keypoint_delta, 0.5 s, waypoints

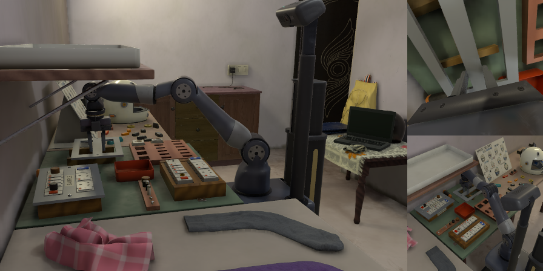R -408 410 1392, 1 100 0, 96 -1 28, 35. Base. Camera 462, 0 25 97, 100 -1 0

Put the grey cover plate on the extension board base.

R675482393510500505490500499 B500500500
